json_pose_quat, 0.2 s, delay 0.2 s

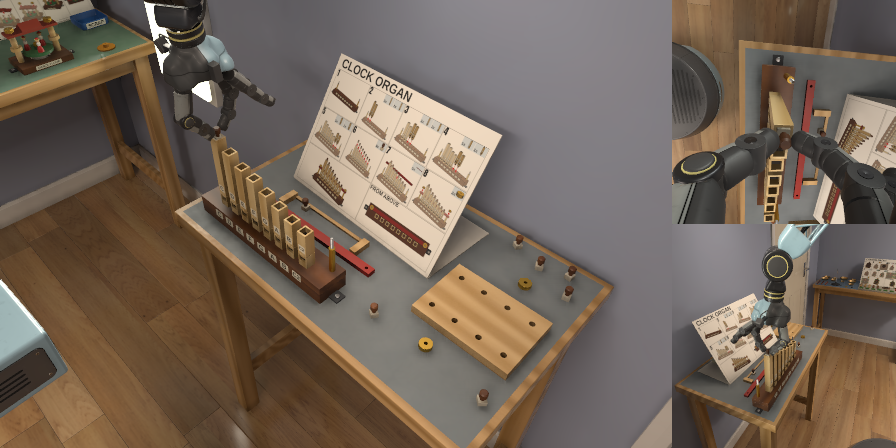R 616 150 237, 12 1 -99, 99 -2 12, 10, tips 0 -17 176, 30 116 164, 0 17 178, -30 114 166. Camera 124 -609 796, 54 49 -68, 67 -74 0
{"arm": {"position": [0.616, 0.150, 0.237], "rotation": [0.037, 0.714, 0.698, 0.046], "gripper": 0.010, "thumb": [0.000, -0.017, 0.176], "index": [0.030, 0.116, 0.164], "middle": [0.000, 0.017, 0.178], "ring": [-0.030, 0.114, 0.166]}}

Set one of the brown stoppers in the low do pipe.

{"arm": {"position": [0.617, 0.150, 0.234], "rotation": [0.041, 0.713, 0.698, 0.046], "gripper": 0.000, "thumb": [0.000, -0.014, 0.175], "middle": [0.000, 0.014, 0.177], "ring": [-0.030, 0.120, 0.161]}}
